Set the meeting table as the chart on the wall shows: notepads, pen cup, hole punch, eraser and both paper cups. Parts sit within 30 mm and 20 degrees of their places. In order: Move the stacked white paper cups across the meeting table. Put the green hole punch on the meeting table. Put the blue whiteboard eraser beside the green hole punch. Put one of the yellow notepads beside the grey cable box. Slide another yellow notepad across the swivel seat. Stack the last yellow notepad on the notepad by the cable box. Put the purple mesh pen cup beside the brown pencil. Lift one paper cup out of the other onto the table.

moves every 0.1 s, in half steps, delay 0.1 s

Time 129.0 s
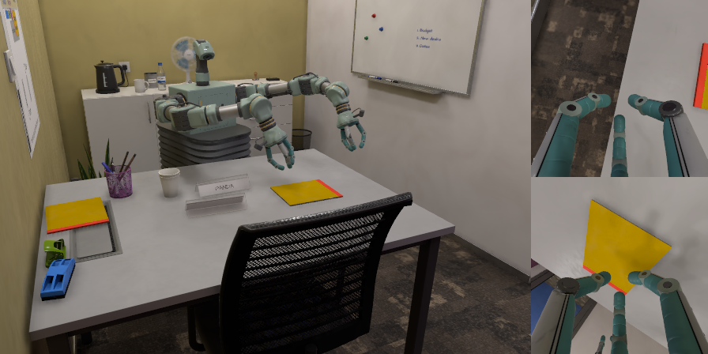C521 R517626621544589487478524594029t500477646i519511646m480511647e421586642 L592625671527587459452475416030t500523647i520489647m480488647e555574761

B512514457
B510512464
B507509472
B505507480
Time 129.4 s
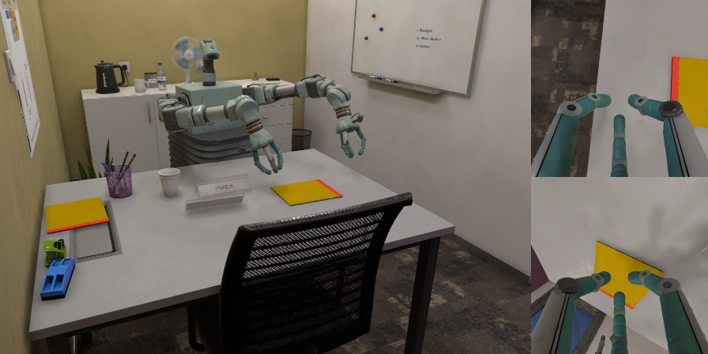C521 R506626611542589482489524596029t500477646i519511646m480511647e414586643 L586625652522587456443475422030t500523647i520489647m480488647e560574747

R497496503 B503504488
hold
hold
hold
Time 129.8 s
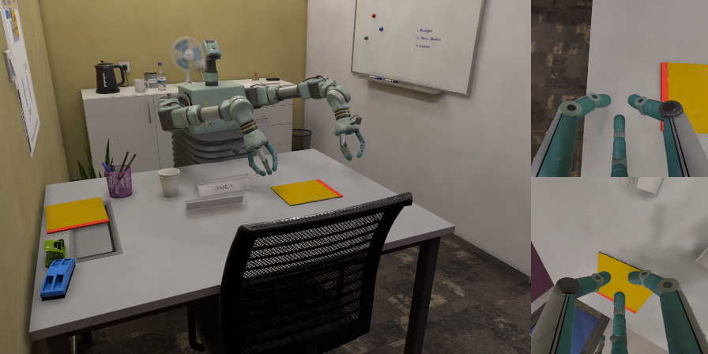C521 R503626609542589481492524597029t500477646i519511646m480511647e413586644 L585625647521587455440475424030t500523647i520489647m480488647e560574744

hold
hold
R510498499500492500500 L482496480500494500500
R524498498502484499500 L463494456500486500500
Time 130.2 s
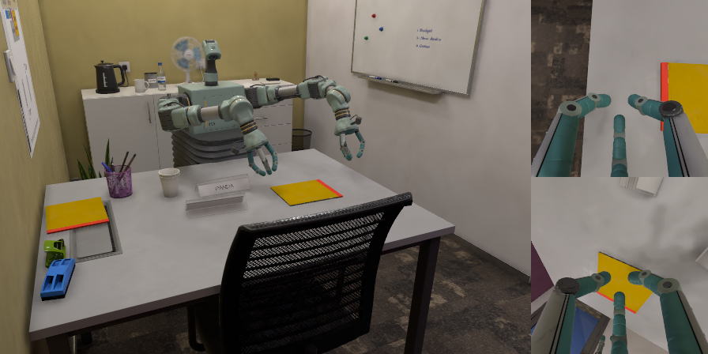C521 R503626609542589481492524597029t500477646i519511646m480511647e413586644 L585625647521587455441475423030t500523647i520489647m480488647e560574744

R542498495502474501500 L442494429499478498500
R547504491502470501500 L433500419499472498500
R542526495502474501500 L437522426499474498500
R529552499502482499500 L450546445500480500500
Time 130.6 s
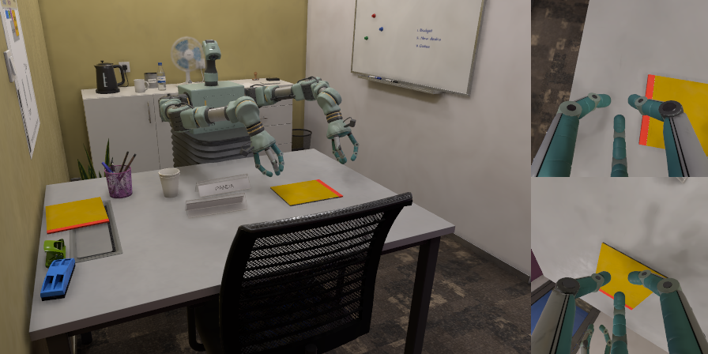C521 R511626607543589489477523595029t500477646i519511646m480511647e422587646 L575625635527587459452475416030t500523647i520489647m480488647e552574732

R513570501500490500500 L469568471500488500500
R504570501 L487574489
R499562502 L496568499
R497552505 L499558504
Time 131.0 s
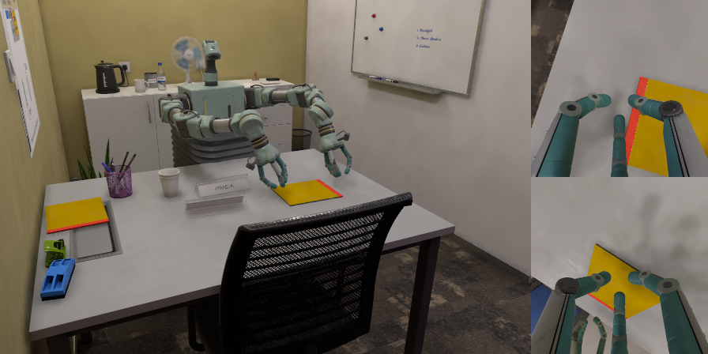C521 R514639607544590493471522593029t500477646i519511646m480511647e428594648 L570637629530587461458475413030t500523647i520489647m480488647e545580723

R497540503 L497546503
R497532503 L497536505
R499518502 L497522503
hold
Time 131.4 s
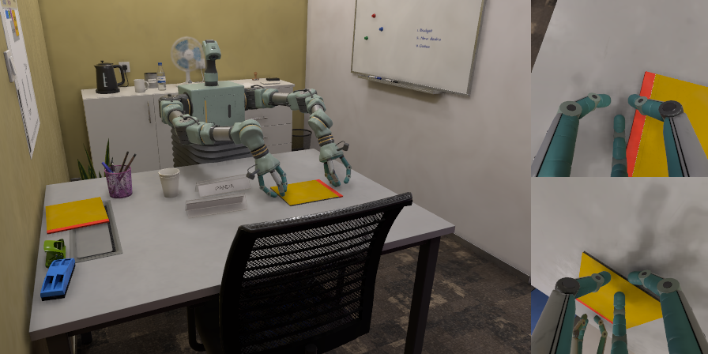C521 R514646607544590492471522593029t500477646i519511646m480511647e427599648 L570646629530587461458475413030t500523647i520489647m480488647e546585723

hold
Ri502501501 L499498502m499500500
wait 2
R506496507 L489496499
R515494510i503501501 L480494495m498499501
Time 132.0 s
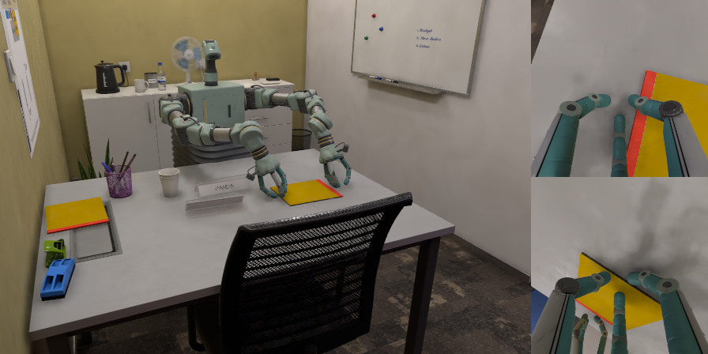C521 R514647607544590492471522593029t500477646i519511646m480511647e427600648 L570647629530587461458475413029t500523647i520489647m481489646e546586723

R524492514i503502501 L473494491
R524494512 L475494492m499499500
R517494510501500496500 L480496495
R510496508502500491500 L485496498m499501500
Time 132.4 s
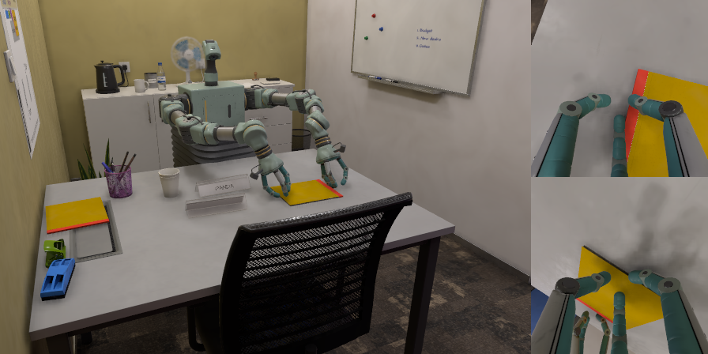C521 R517646609544590492471522593031t500477646i522512647m480511647e430599649 L567646628530587461458475413030t500523647i520489647m481488647e544586721

R504498507507500486500i497501500
R499500504507500481500 L492498500
R499500504509500479500i494501500e473522491 Lm495503501
R497496503509500479500i493502500 L492496502
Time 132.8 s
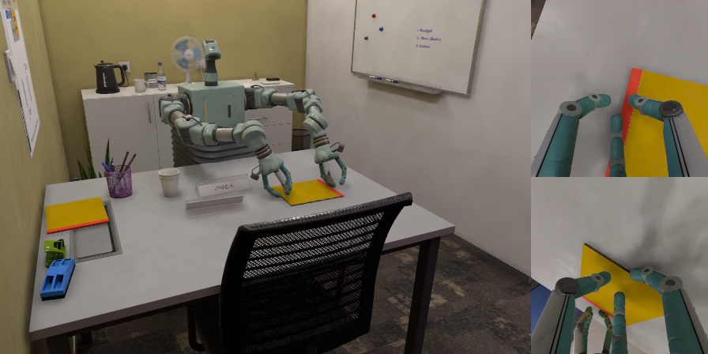C521 R518645609549587494473522594033t500477646i525511647m480511647e428601649 L566646627531587461458476413029t500523647i520489647m484485646e544585721

R499484504506500484500i492502499 L494482502m494504502
R502466506i491502499 L494464502m493504502
R504440507 L494440502m493505501
R505420509i489501498 L495422503498500501500
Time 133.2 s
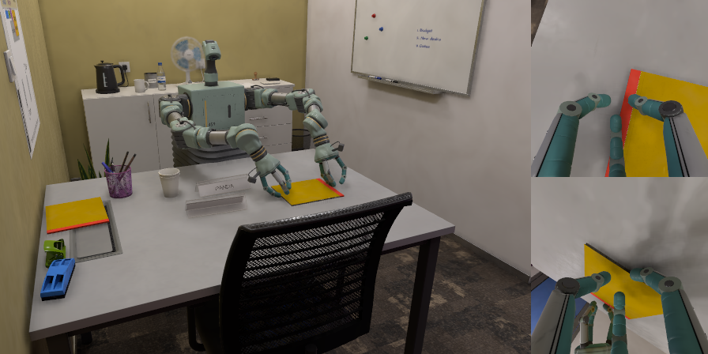C521 R518643609557582497474521594033t500477646i525512648m480511647e423601647 L566643627531587461458476413030t500523647i520489647m483483647e544583721

R509414518501502498500i488500497 L499414511498502501500m494507500
R517416533i487500496 L508416521
R529428552501506498500i487500496e514458507 L520430536499506502500m493508500
R538440571501508498500i486500495e514464507 L532444549499508502500m493509500
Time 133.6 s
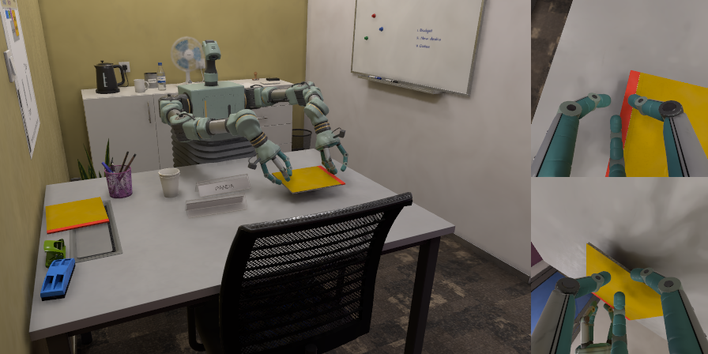C521 R518631610557582497475521595033t500477646i524512648m480511647e424595647 L567631629531586460457476413030t500523647i520489647m483483647e544577723

R545454583501510498500e515468508 L538456558501510502500
R548460587501510498500i486500495 L539458562501510502500m492510501
R547464589501510498500i486500496 L539464562501512502500
R547464589501510498500 L537466562499512502500m492511501
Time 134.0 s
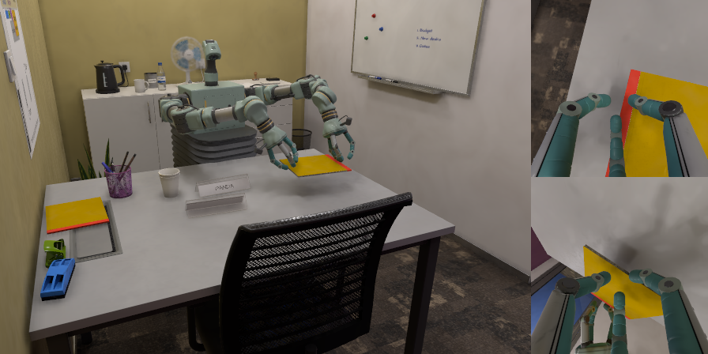C521 R526621624556582493481521596031t500477646i522511647m480511647e426587648 L576622639529587459451476416030t500523647i520489647m483484647e554570736

R547462589501510498500i486501496 L537464561499510502500m491512500
R547462589501510498500i486501496 L535462561499510502500
R545460589501510498500 L533460562499510502500m490513500
R544458588501512496500i485501496 L531460560501512502500m490513500
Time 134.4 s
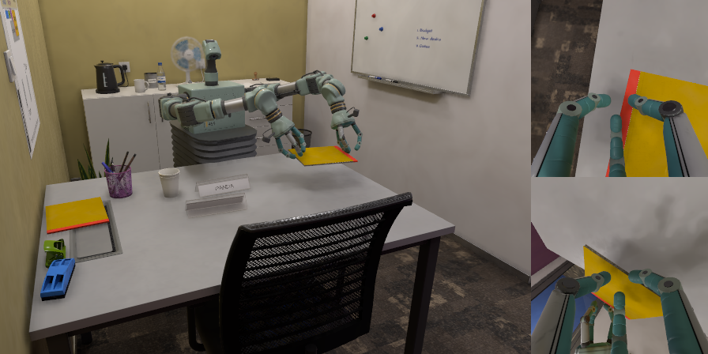C521 R532617636556582490487521597031t500477646i522511647m480511647e430583650 L583617649526586457447476419030t500523647i520489647m483484647e559568745

R544458586501512496500 L531456560501510502500m489513500
R544458586501510496500 L530456558501510502500m489514499
R542456586501510498500i484501495 L528456559499510502500
R542456586501510498500i483501495 L528456559499510504500m488515499
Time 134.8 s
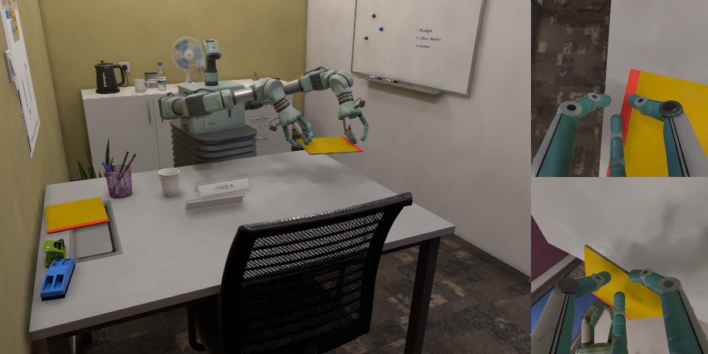C521 R539610650555582486493521598031t500477646i522511647m480511647e437576655 L591611660524586455441476423029t500523647i520489647m483485646e564566756

R542456586501510498500 L527456561499510504500m487515500
R542456586501510496500i482501494 L526454559501510504500m486515500
R541456584501510496500 L526454559501510502500m486516500
R541456582501510496500i481501494e550462563 L523454556501510502500m485516500
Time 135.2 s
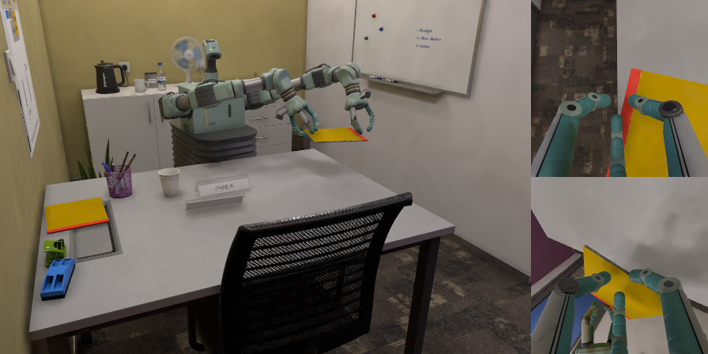C521 R547602666554582482500521598031t500477646i522511647m480511647e447566666 L599603672520586454436476427029t500523647i520489647m483485646e567564767

R536460573501510496500 L518460551499508502500m485517500
R531468560501508496500i480501494 L511468541499506504500m485517499
R521480538 L500478523m484518499
Ri479501493 L492486508501502504500m484519499
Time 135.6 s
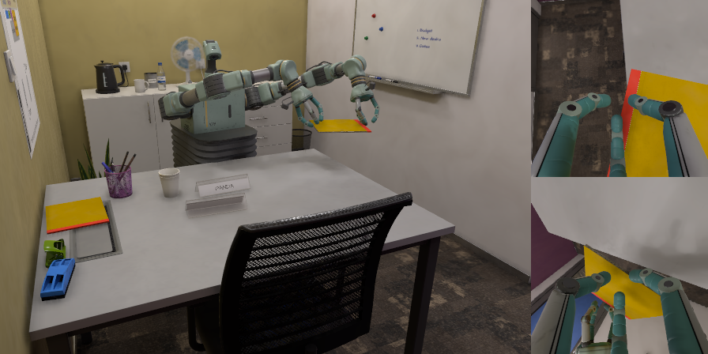C521 R552597677553582479505522598031t500477646i523511647m480511647e452561673 L604597680518586453432476430030t500523647i520489647m482485646e567563772

R505494505
Ri478501492 Lm483520499
Ri477501492
Lm483521498
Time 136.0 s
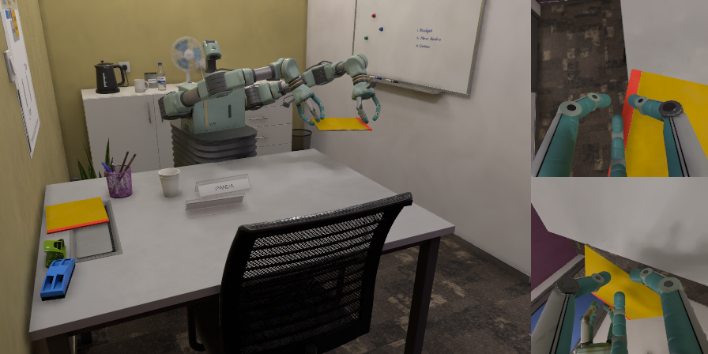C521 R552596679553582479505521598031t500477646i523512647m480511647e453560675 L605596681518586453432477431030t500523647i520489647m482486647e567563772

Ri476501491 L483496498m483521498 B500498496
Lm483521498 B500495488
Lm482521498 B500490475
R500496500503502495500i475501490 B499484463
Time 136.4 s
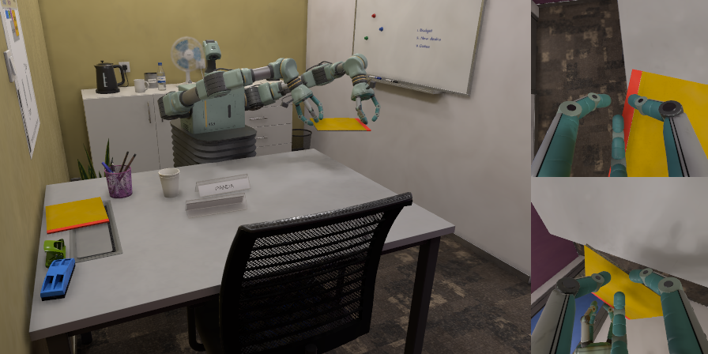C521 R550596676552582478507522597031t500477646i522512647m480511647e452560674 L603597678517586452430476432030t500523647i520489647m481487647e567563770

Lm482522497 B499479452
R501494502 B499475443
Ri475501491 Lm482522497 B498472434
B497468426
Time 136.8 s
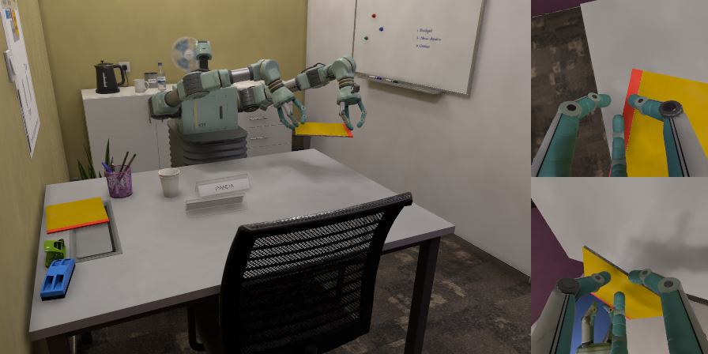C521 R527596656549583471521521595030t500477646i521511646m480511647e432560668 L580597650510586451421477443029t500523647i520489647m481487646e559563750

R508496506i475502491 Lm481522497 B497466421
Lm481523497 B497465418
B497464416
Lm480523497 B497464416
